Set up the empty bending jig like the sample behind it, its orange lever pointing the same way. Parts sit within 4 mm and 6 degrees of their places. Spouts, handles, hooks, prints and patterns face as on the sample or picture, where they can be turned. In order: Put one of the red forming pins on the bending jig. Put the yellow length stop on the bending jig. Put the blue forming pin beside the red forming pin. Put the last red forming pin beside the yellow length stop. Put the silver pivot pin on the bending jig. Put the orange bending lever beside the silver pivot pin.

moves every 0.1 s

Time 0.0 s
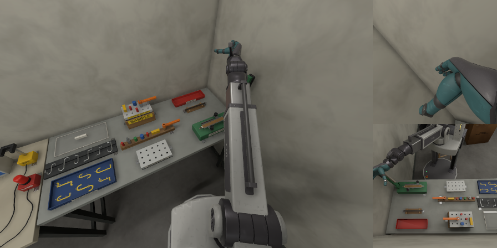C551 R552576450449514585583484553093t515490622i521603619m504605623r487605619l472601598e554585369

R501500501
Rm500499500
Ri498500500m500485501r500493502l500498501
Ri496500500m500461494r500464501l501481507
Ri495500500m501443477r501442485l504457503
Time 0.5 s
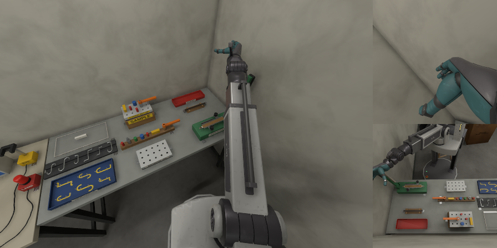C551 R552576450449514585583484553085t515490622i518603619m504576621r487581622l472589604e554585369

Rm502451466r503441464l509441481
Rm502473472r504464462l509454467
Rm501490485r503486474
Rm501497494l503494489
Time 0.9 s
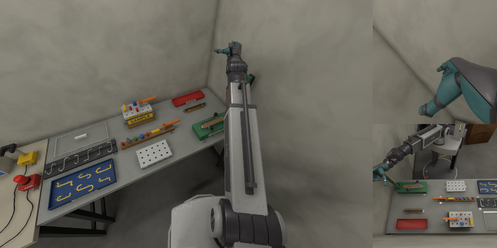C551 R552576450449514585583484553065t515490622i516603619m506537589r491532582l481534574e554585369

Rr500499495l501499498
Rl501499498 B499502500
Rl501499497 B497507500
Rr500499498 B494514500
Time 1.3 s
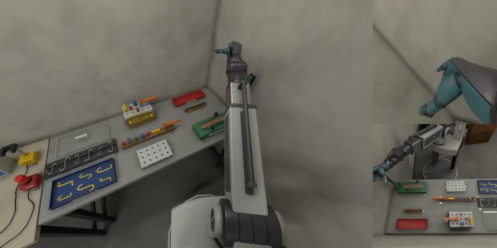C551 R551577450449514585583484553065t515490622i516603619m507536587r491532579l481532572e553585369

B490521500
Rr500500499 B487527500
B485533500
R499500500 B482539500
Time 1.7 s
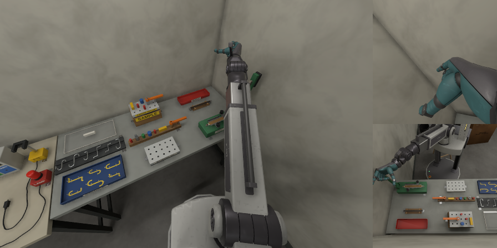C551 R548578446449514585584484552065t515490622i516603619m507536587r491531578l481532571e551587366

B480544500
B478548500
B477550500
B475553500
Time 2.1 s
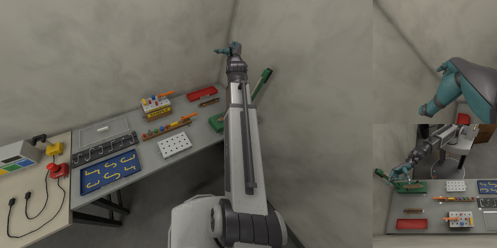C551 R548578446451514586585484551065t515490622i516603619m507536587r491531578l481532571e551587366

B475555500
B475555500
B475555500
B475553500
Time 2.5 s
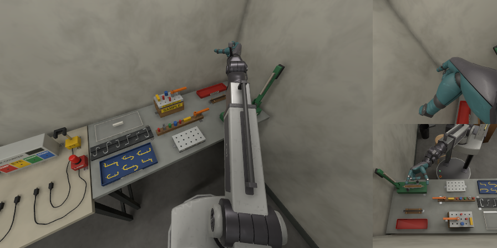C551 R548576448451514586584484551065t515490622i516603619m507536587r491531578l481532571e551585368

B476550500
B478546500
B480543500
B483538500
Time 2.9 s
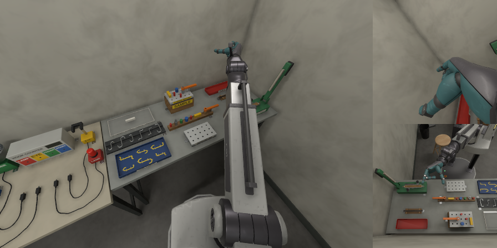C552 R549582449450514586584484552065t515490622i516603619m507536587r491531578l481532571e552592369

B485533500
B488527500
B491520500
B495512500
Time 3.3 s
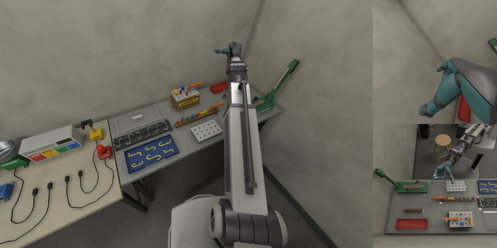C551 R551577447451514586585484551065t515490622i516603619m507536587r491531578l481532571e552586366

B497505500
hold
hold
hold
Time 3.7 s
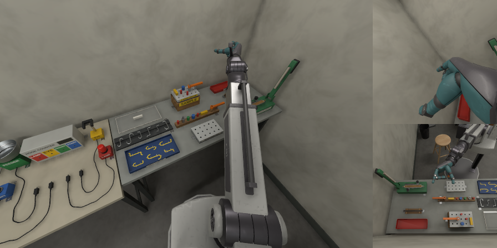C552 R551577447451514586584484551065t515490622i516603619m507536587r491531578l481532571e552586366

hold
hold
hold
R498505498499502500500t500503500i500497501
R496511494497504499500t500507500i499494502
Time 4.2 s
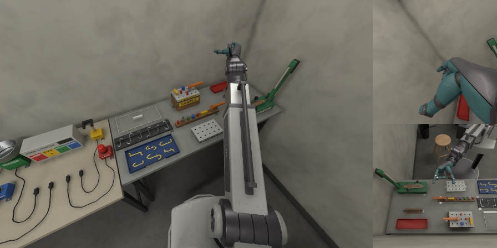C552 R551579446452515587585484550062t515492622i516602619m507536587r491531578l481532571e551587365

R491519488494508498500t500510500i499492502
R487527482492512498500t500510500i500491502
R484533478491515498500t500510500i500490502
R483536476490516498500t500511500
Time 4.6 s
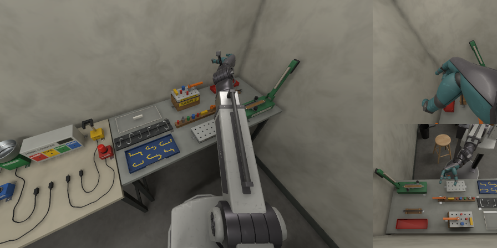C552 R546591438468526591592487536043t515505622i515590622m507536587r491531578l481532571e540591359

R482538476489517498500t500510500i500494501
R482539476488517499500t500508500i500493501
R482539476488517500500t500506500i500491501
R482539476488517500500t500504500i500490500
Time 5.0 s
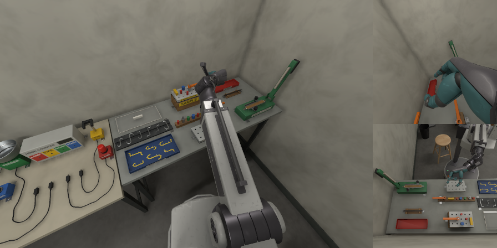C552 R539607428491540591598490515029t515515622i515580623m507536587r491532578l481532571e524598353

R482540477487516501500t500504500i500491500
R482539478487516502500t500505500i500493500
R482540477487516502500t500506500i500494500
R482539477488516503500t500507500
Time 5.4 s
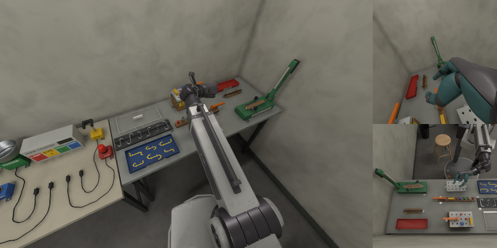C552 R532624417510554583599492493018t515521622i515571623m507536587r491532578l481532571e510605352

R482540478488516504500t500496500i500496500
R482541478487516505500t501504499i501491499m500499498r500499498l501500498
R483540478487516505500t500502500i499500500m499500500r500500499l501500500
R483540478488516506500t500505500
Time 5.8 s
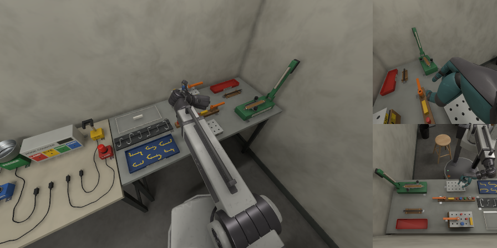C552 R526640407524567570596496471013t515524622i515566623m506536586r491531578l481532570e498612354

R483540478489515507500i499504500m500500501r500500501
R483541479489515507500
R485538480489514507500
R486534482490513507500
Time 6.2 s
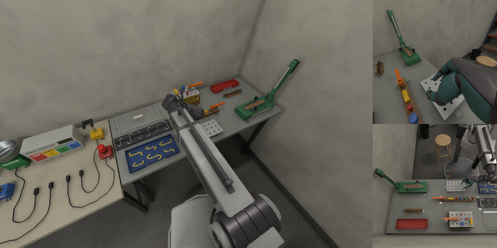C552 R519656398531578555588499453012t515525622i515568623m506536587r491531579l482532571e490619358

R491525487493509506500
R494516492495506504500
R498508497
hold
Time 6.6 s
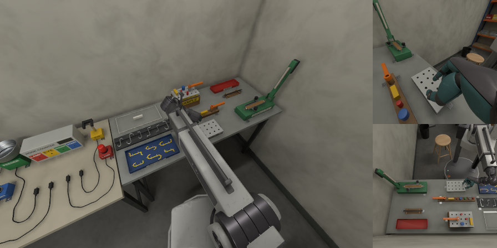C552 R517662394532581549584500446012t515525622i515569623m506536587r491531579l482532571e488623360

hold
hold
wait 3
R501501501
hold
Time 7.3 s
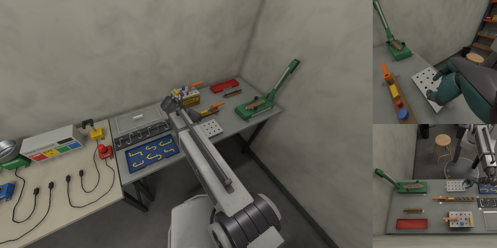C552 R517662394531582548584500446012t515525622i515569623m506536587r491531579l482532571e488623360

hold
hold
R502502507
R503505515
R503509528
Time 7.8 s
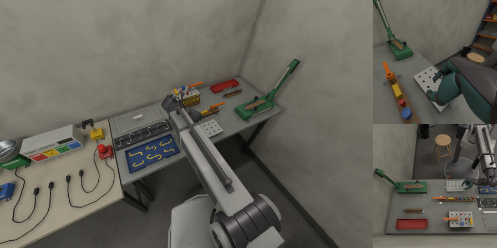C552 R517664398531582548584500446012t515525622i515569623m506536587r491531579l482532571e488624363

R504512538
R504516543500500501500
R505519543
R504523538
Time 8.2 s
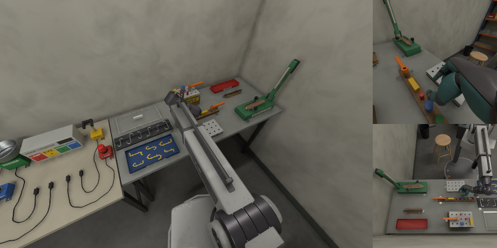C552 R519671416531582548584500446012t515525622i515569623m506536587r491531579l482532571e489629379

R504524530
R503522518
R502517508
R501509502
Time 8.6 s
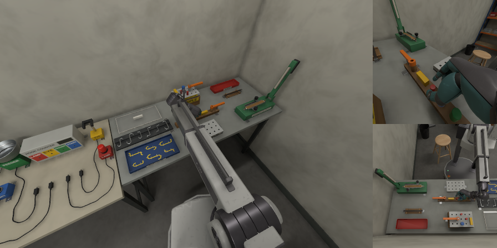C552 R519679422531582548584500446012t515525622i515569623m506536587r491531579l482532571e489637387

hold
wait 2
R501500501
R501501501
R501505501
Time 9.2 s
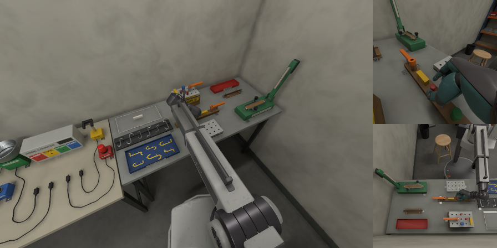C552 R519680422531582548584500446012t515525622i515569623m506536587r491531579l482532571e489638388

R501509500
R501511501
R501510501
R501506501
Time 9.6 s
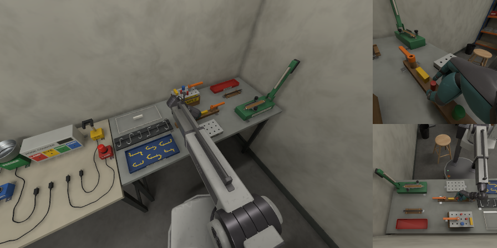C552 R520684422531582548584500446012t515525622i515569623m506536587r491531579l482532571e489641388

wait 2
R501500500t500502500i500501500
Rt500506500i500498500
hold
Rt499505500
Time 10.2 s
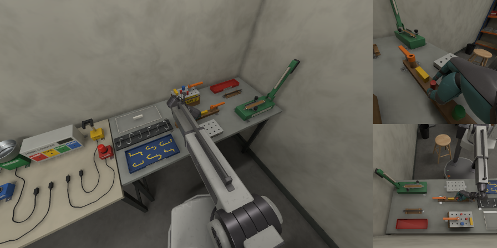C552 R520684422531582548584500446007t515530622i515567623m506536587r491531579l482532571e489642388

Rt499505500i500497500
Rt500505500
Rt500504500i500497500
Rt500504500i500496500
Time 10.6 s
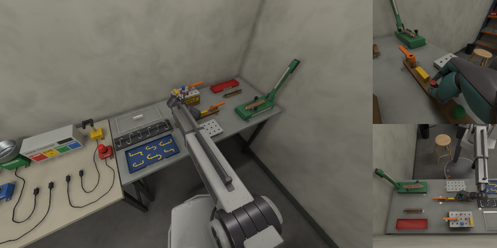C552 R520684422531582548584500446000t515535622i515565623m506536587r491531579l482532571e489642388

Rt500500499i501495499
Rt501504498i501497499r500500499l501501499
Rt501510496i501491498m500499497r500499497l501500498
Rt502517494i502486497m500498496r500499496l502499496
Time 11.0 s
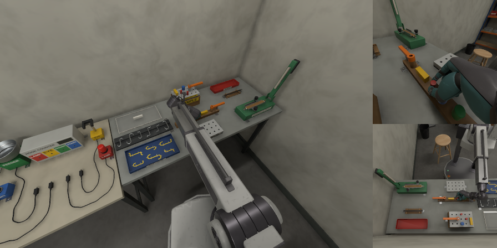C552 R520684422531582548584500446000t515536622i516563622m506536586r491531578l482532570e489642388

Ri502485496m500498496r500499496
R501495500m500498496r500499496l502499496
R501489500i502485496m500498496r500499496l502499496
R501484500t502515494m500498496r500499496l501499496
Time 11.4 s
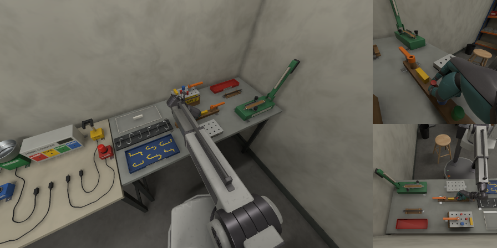C552 R520682422531582548584500446000t515537622i516562622m506533581r492530573l483530565e489640387

R502481498m500499496r500499496l501500496
R506482491500501500500m500499496r500499496l501500497
R510484482500502500500m501499496r500499496l501500497
R514488473500502500500m501499496r500499496
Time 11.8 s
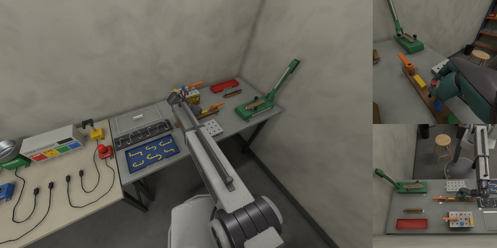C552 R522675418531582548583500445000t515537622i516562622m507532577r492528569l484530560e491634384

R516492467500502500500
R519496461500503500500m500500497r500500496l500501499
R520498458500503500500
R521500458499503499500m500500497l500501499
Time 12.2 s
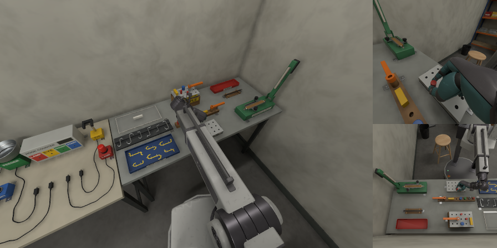C552 R529673403533582547582501442000t515537622i516562622m507532573r492528566l483530557e498631369

R521501459499504499500
R519504462
R516506466500503500500m500501498r500501498
R512508476
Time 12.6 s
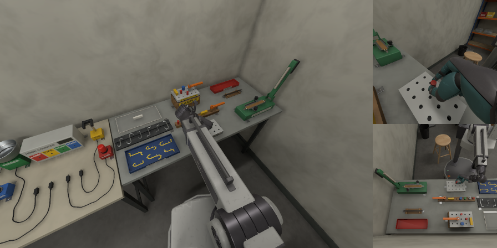C552 R536674386535582546579500439000t515537622i516562622m507532571r492528565l483531556e504632355

R507510488
R503507496
hold
hold
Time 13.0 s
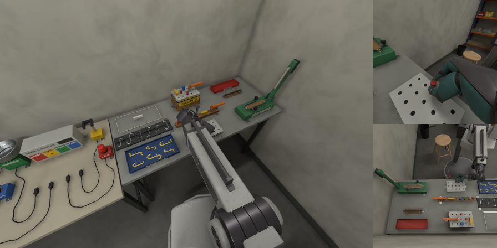C552 R538677383536582545579500438000t515537622i516562622m507533570r492529564l483531556e506635351

hold
R500500501
R500501501
R500502501
R500504501
R500505501
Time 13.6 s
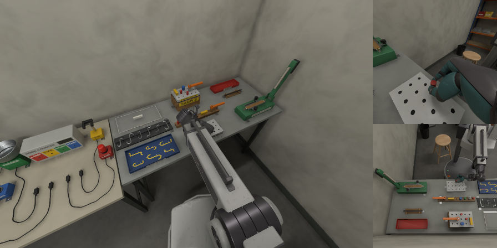C552 R538678383536582545579500438000t515537622i516562622m507533570r492529564l483531556e506635352

R500504501
R501503500
R501503500
R501504501
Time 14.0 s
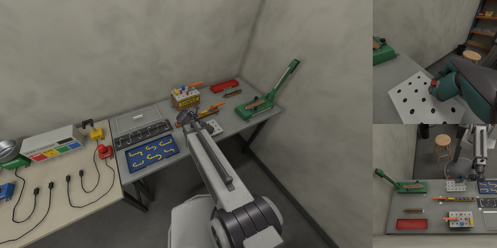C552 R538679383536582545579500438000t515537622i516562622m507533570r492529564l483531556e506637352

R501505501
R501506501
R501506501
R501506501
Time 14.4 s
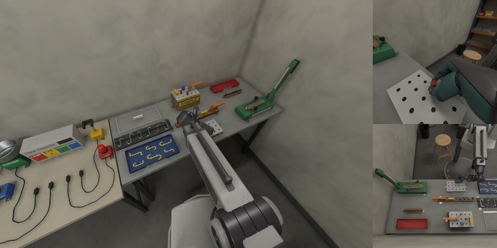C552 R538681383536582545579500438000t515537622i516562622m507533570r492529564l483531556e506638352

R501505501
R501504501
hold
hold
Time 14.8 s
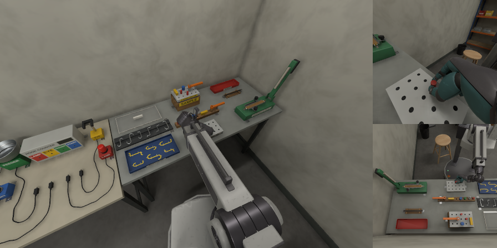C552 R538683383536582545579500438000t515537622i516562622m507533570r492529564l483531556e506640352

hold
Rt502507497i501492498
Rt500499500i500499500r500499500
Ri500501500r500500501
Rr500500499
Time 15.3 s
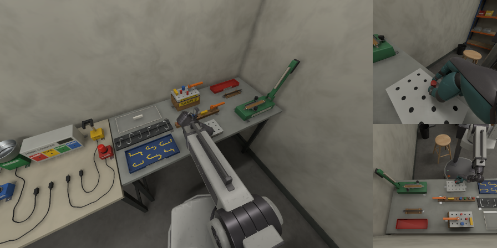C552 R538683383536582545579500438000t514535622i516564622m507533570r492528565l483531557e506640352

Rt500500499i500501500r500500499
Rt500499500r500500499
Rt500495500i499505500m500500501r500500501
Rt500490500i499508500m500502505r499501506l500500502
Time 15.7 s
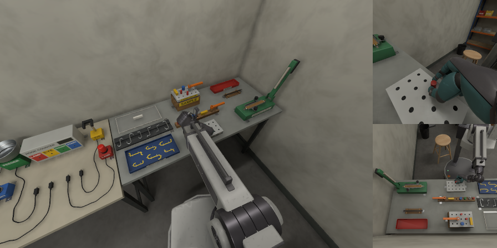C552 R538683383536582545579500438001t514534622i515566622m507533570r492529565l483531557e506640352

Rt501487500i500511500m499501510l499500508
Rt501487500i500511500m499502512l500499508
Rt500488500i500511500r500502507l500500507
Rt500488500i500511500m500501503r500502506l500501503
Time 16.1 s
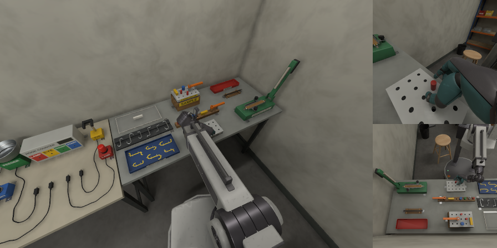C552 R538683383536582545579500438024t515518622i515579623m506535582r492530573l483530564e506640352

Rt500489500i500510499m500501503r500501503l500501503
Rm500501503r500500502l500502505
Ri500501500m500501503
hold
